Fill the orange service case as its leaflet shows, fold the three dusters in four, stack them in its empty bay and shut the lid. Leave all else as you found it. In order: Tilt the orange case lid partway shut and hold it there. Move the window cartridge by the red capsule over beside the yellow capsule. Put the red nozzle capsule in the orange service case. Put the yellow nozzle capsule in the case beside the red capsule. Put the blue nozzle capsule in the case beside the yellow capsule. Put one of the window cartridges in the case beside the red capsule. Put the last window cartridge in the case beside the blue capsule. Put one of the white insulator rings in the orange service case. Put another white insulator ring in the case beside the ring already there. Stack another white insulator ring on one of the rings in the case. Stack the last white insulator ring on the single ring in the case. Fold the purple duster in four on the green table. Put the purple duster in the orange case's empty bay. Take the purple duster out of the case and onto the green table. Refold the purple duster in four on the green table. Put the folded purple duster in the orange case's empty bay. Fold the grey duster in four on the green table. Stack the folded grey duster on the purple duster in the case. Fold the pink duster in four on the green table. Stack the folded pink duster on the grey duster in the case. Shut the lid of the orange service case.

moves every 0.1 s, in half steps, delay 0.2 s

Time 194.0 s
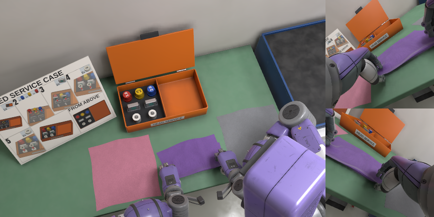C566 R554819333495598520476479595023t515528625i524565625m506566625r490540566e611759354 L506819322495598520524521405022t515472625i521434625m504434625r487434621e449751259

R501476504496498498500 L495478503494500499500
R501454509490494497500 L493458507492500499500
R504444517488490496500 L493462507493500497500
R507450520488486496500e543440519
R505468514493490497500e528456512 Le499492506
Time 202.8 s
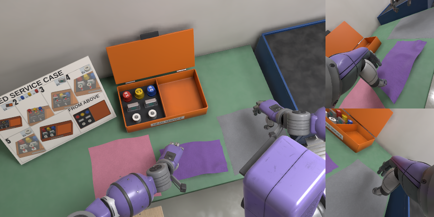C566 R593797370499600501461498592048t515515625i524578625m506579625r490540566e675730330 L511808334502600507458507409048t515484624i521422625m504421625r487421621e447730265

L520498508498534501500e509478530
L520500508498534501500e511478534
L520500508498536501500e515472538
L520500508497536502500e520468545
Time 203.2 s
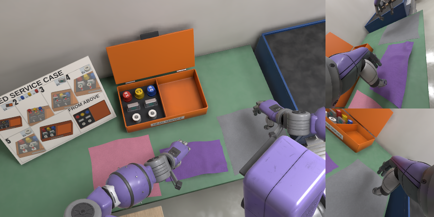C566 R593797370499600501461498592048t515515625i524578625m506579625r490540566e675730330 L516808336503600505434506425048t515484624i521422625m504421625r487421621e449725272

L520500508497536502500e522464548
L520500508498534501500e520474542
L519502506498534501500e512500528
L520502508498534501500e509522520
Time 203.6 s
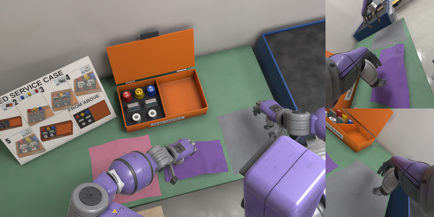C566 R593797370499600501461498592048t515515625i524578625m506579625r490540566e675730330 L520808338502600503417503444048t515484624i521422625m504421625r487421621e453719282

L521506505498536501500e507534517
L521512505498536501500
L521522502498536501500
L520534503500534500500
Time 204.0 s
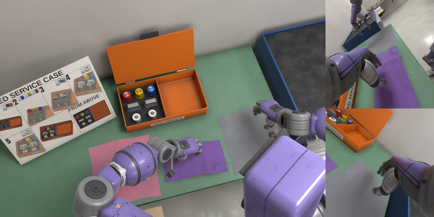C566 R593797370499600501461498592048t515515625i524578625m506579625r490540566e675730330 L524809339502600501407502464048t515484624i521422625m504421625r487421621e455725286

L517548500500530500500
L510540500500518500500
L504526499
L500514500
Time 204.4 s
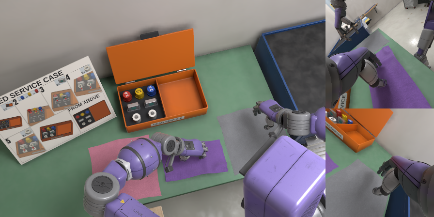C566 R593797370499600501461498592048t515515625i524578625m506579625r490540566e675730330 L527817339502600500401502484048t515484624i521422625m504421625r487421621e458734290

L499512498
L500508500
hold
hold
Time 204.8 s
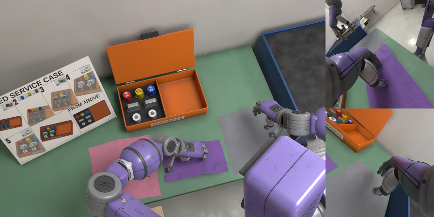C566 R593797370499600501461498592048t515515625i524578625m506579625r490540566e675730330 L527820339502600501401502484048t515485624i521422625m504421625r487421621e459736291

Lt500497500i500502500m500502500r500503500
Lt500495500i500505500m500504500r500505500
Lm500504500
Lt500495500i500505500m500504500r500505500
Li500504500m500504500r500505500
Lt500496500i500504500m500504500r500505500
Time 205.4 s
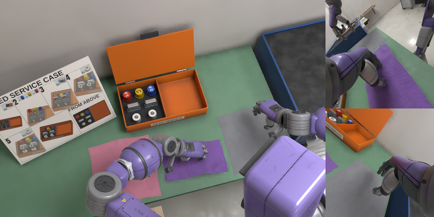C566 R593797370499600501461498592048t515515625i524578625m506579625r490540566e675730330 L527820339501600501401501484040t515481624i521427625m504425625r487427621e459736291

Lt500496500i500504500m500504500r500505500
Lt500496500i500504500m500504500r500505500
Lt500496500i500504500m500504500r500505500
Lt500496500i500505500m500504500r500505500
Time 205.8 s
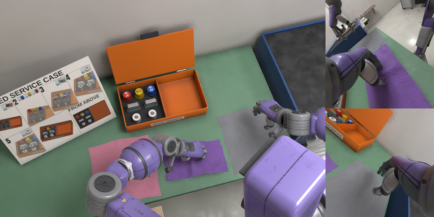C566 R593797370499600501461498592048t515515625i524578625m506579625r490540566e675730330 L527820339501600501401501484032t515478624i521432625m504430625r487433621e459736291

Lt500496500i500505500m500504500r500505500
Lt500495500i500505500m500504500r500505500
Li500505500m500504500r500505500
Lt501495500i500505500m500504500r500505500
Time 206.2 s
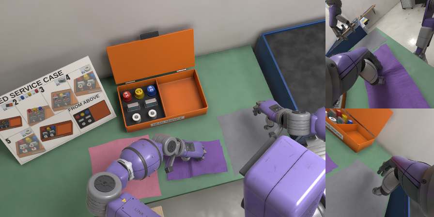C566 R593797370499600501461498592048t515515625i524578625m506579625r490540566e675730330 L527820339501600501401502484024t514475624i521437625m504435625r487439622e459736291

Lt501495500i500505500m500504500r500505500
Lt501494500i500506500m500504500r500505500
Lt500494500i500506500m500504500r500505500
Lt500494500i500506500m500505501r500505500
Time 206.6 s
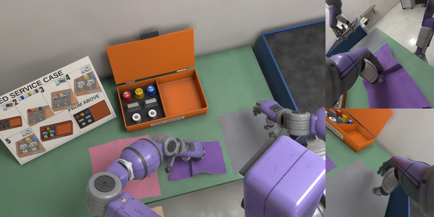C566 R593797370499600501461498592048t515515625i524578625m506579625r490540566e675730330 L527820339502600501401502484013t515470625i521443626m504440625r487445622e459736291

Lt500494500i500507499m500505500r500505500
Lt500494500i500507499m500505500r500505500
Lt500493500m500506500
Lt500492500i500504499m500506500
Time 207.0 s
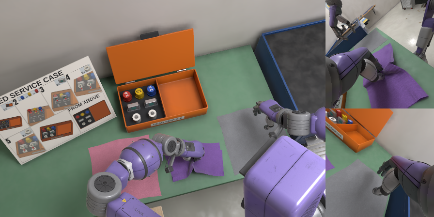C566 R593797370499600501461498592048t515515625i524578625m506579625r490540566e675730330 L527820339502600501401502484003t515465625i521449626m504445626r487451622e459736291

Lt501496499i500502499m500507499
Lt501491498i500504499m501502499
Lt501486496i499507498m501503498
Lt502483495i499509497m501503498
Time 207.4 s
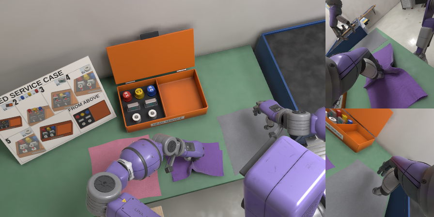C566 R593797370499600501461498592048t515515625i524578625m506579625r490540566e675730330 L527819339502600501401502484000t514464626i521450625m503450626r487453622e459736291

Lm500504498
hold
hold
hold
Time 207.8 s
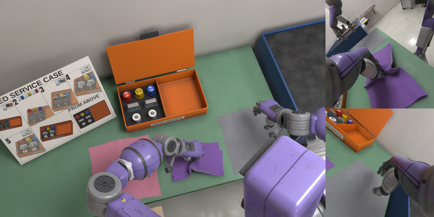C566 R593797370499600501461498592048t515515625i524578625m506579625r490540566e675730330 L527819339502600501401502484000t515463626i522450625m504450626r487453622e459736291

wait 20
L497496500t502480493i498510496m501505498
L497486500t502479493i498511496e498486501
L498480501
L501478502
L498478501
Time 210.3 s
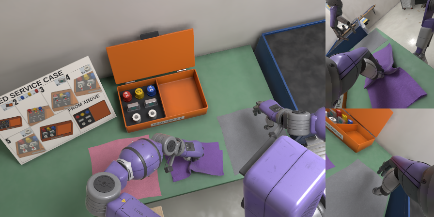C566 R593797370499600501461498592048t515515625i524578625m506579625r490540566e675730330 L527818339502600501401502484000t514463626i520451625m504450626r487453622e458734291

L498476501
L498478501
L498478501
L498478501
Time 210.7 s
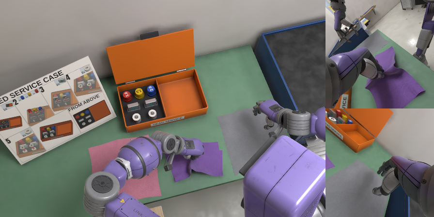C566 R593797370499600501461498592048t515515625i524578625m506579625r490540566e675730330 L527813339502600501401502484000t514463626i520451625m505450626r487453622e457731290

L498480501
L500488500
hold
hold
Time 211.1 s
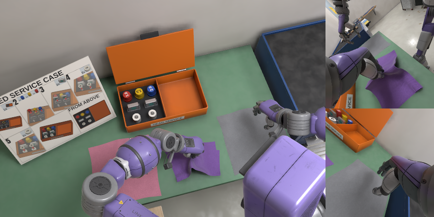C566 R593797370499600501461498592048t515515625i524578625m506579625r490540566e675730330 L526809339502600501401502484000t514463626i520451625m505450626r487453622e457729289

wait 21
L500488503
L499476506
L500470507e501480502
L500470507
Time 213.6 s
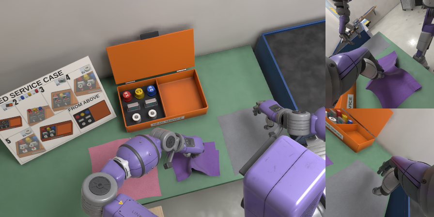C566 R593797370499600501461498592048t515515625i524578625m506579625r490540566e675730330 L526806340502600501401502484000t514463626i520451625m505450626r487453622e457728289

L500470507
L500470507
L500472507
L499472506
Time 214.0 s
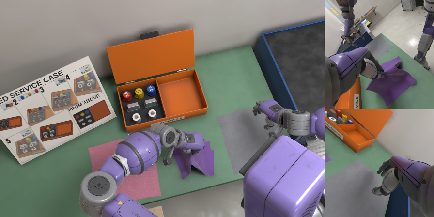C566 R593797370499600501461498592048t515515625i524578625m506579625r490540566e675730330 L526800341502600501401502484000t514463626i520451625m505450626r487453622e457725289

L499470508
L500470507
L500470507e503482500
L500470507e503480500
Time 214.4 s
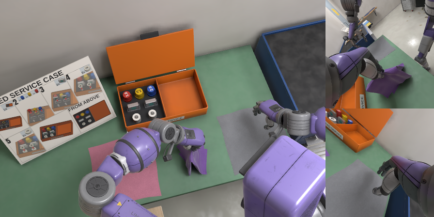C566 R593797370499600501461498592048t515515625i524578625m506579625r490540566e675730330 L526794343502600501401502484000t514463626i520451625m505450626r487453622e457722288

L500472507
L499474506
L499482506
hold
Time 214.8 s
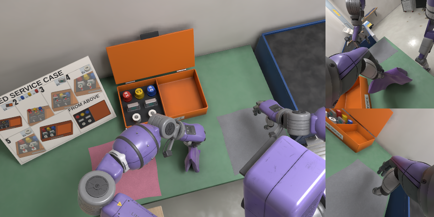C566 R593797370499600501461498592048t515515625i524578625m506579625r490540566e675730330 L526788344502600501401502484000t514463626i520451625m505450626r487453622e457719288

L500500500
hold
hold
hold
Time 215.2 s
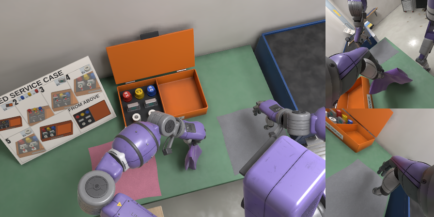C566 R593797370499600501461498592048t515515625i524578625m506579625r490540566e675730330 L526787345502600501401502484000t514463626i520451625m505450626r487453622e457719288

hold
hold
hold
hold
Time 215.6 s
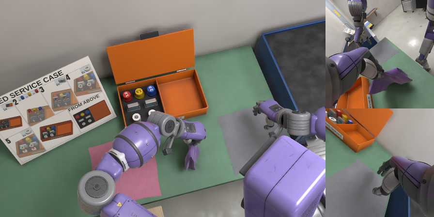C566 R593797370499600501461498592048t515515625i524578625m506579625r490540566e675730330 L526787345502600501401502484000t514463626i520451625m505450626r487453622e457719288

hold
hold
hold
hold
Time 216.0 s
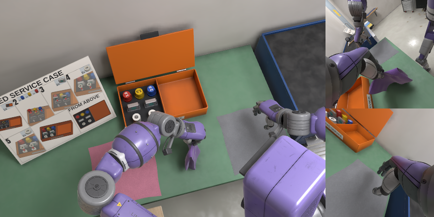C566 R593797370499600501461498592048t515515625i524578625m506579625r490540566e675730330 L526787345502600501401502484000t514463626i520451625m505450626r487453622e457719288

hold
hold
hold
hold
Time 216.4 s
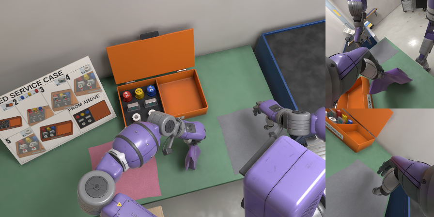C566 R593797370499600501461498592048t515515625i524578625m506579625r490540566e675730330 L526787345502600501401502484000t514463626i520451625m505450626r487453622e457719288

L500500500500498500500
L501498504500488500500
L500496510500476500500
L499496513500472500500
L502496513500470500500e503474498
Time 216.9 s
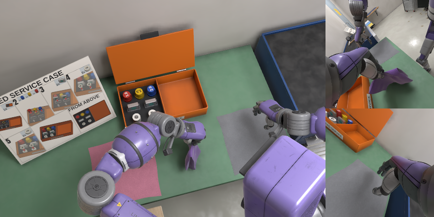C566 R593797370499600501461498592048t515515625i524578625m506579625r490540566e675730330 L526786345502600501402502478000t514463626i520451625m505450626r487453622e457717288

L502496513500470500500e504472499
L502496513500470500500e508466501
L501498512500470500500
L501494512502470499500
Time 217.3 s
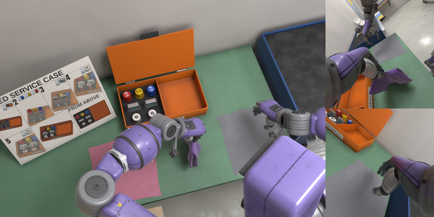C566 R593797370499600501461499592048t515515625i524578625m506579625r490540566e675730330 L526786348501600500411501455000t514463626i520451625m505450626r487453622e458712287

L501498512500470500500e510474503
L501496512500470500500e510478503
L502496513500470500500e508484504
L502496513500470500500e505492504
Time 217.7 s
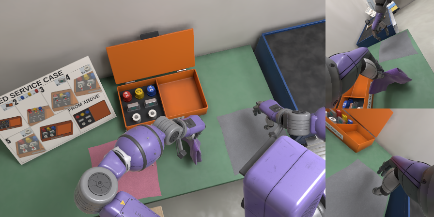C566 R593797370499600501461498592048t515515625i524578625m506579625r490540566e675730330 L527785350501600501421502439000t514463626i520451625m505450626r487453622e460706288

L501500512500470500500e500504503
L500496514501470502500e501506504
L499498516500470500500e499514506
L500496517500468500500e504508509
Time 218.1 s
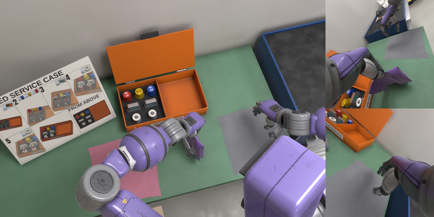C566 R593797370499600501461498592048t515515625i524578625m506579625r490540566e675730330 L527785353501600501436502423000t514463626i520451625m505450626r487453622e461706289

L499500516500468500500
L502498516500470500500
L502500516500470500500
L500500517500470500500
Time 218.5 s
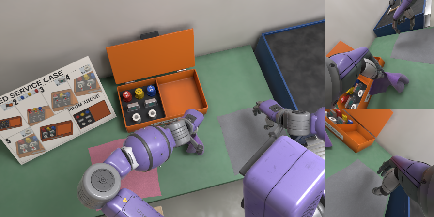C566 R593797370499600501461498592048t515515625i524578625m506579625r490540566e675730330 L527784357500600502455502411000t514463626i520451625m505450626r487453622e461708291

L498500518502470499500
L500500517500470500500
L501500519500470500500
L501500519501470502500
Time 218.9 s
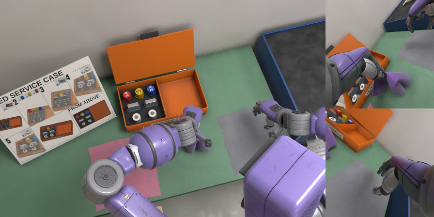C566 R593797370499600501461498592048t515515625i524578625m506579625r490540566e675730330 L527784361501600502478502402000t514463626i520451625m505450626r487453622e464710294

L500502517501470502500e522496524
L498502518500470500500e521496522
L498500518500472500500
L499500520500470500500
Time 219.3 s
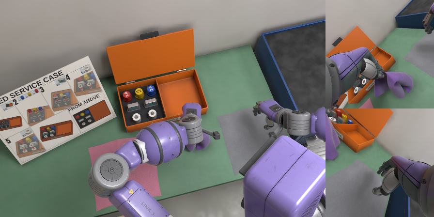C566 R593797370499600501461498592048t515515625i524578625m506579625r490540566e675730330 L527784364500600502497502400000t514463626i520451625m505450626r487453622e468710299

L499500520500470500500m500505497
L500502517500472500500
L501500509501484502500
L500500503501494502500
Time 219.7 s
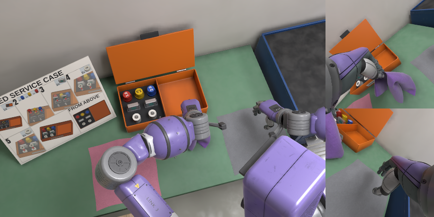C566 R593797370499600501461498592048t515515625i524578625m506579625r490540566e675730330 L527784368500600502519502402000t514463626i520451625m504450626r487453622e472711304

L500500500
hold
hold
hold
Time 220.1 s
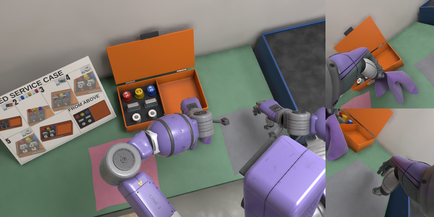C566 R593797370499600501461498592048t515515625i524578625m506579625r490540566e675730330 L526784369499600502524502403000t514463626i520451625m504450626r487453622e473711305

hold
hold
hold
hold
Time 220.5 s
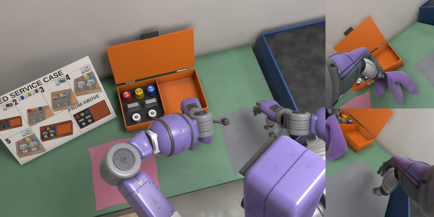C566 R593797370499600501461498592048t515515625i524578625m506579625r490540566e675730330 L527784369499600502524502403000t514463626i520451625m504450626r487453622e473711305

hold
hold
L502498499
L505484494
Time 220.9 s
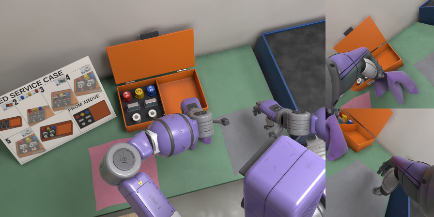C566 R593797370499600501461498592048t515515625i524578625m506579625r490540566e675730330 L527784369499600502523502403000t514463626i520451625m504450626r487453622e473711305

L509470489
L511464487e503472493
L512464486
L514464485
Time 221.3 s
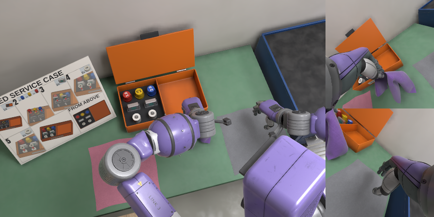C566 R593797370499600501461498592048t515515625i524578625m506579625r490540566e675730330 L528779367499600502524502403000t514463626i520451625m504450626r487453622e473708304

L512464486
L516466484497500500500
L517468483
L521472481
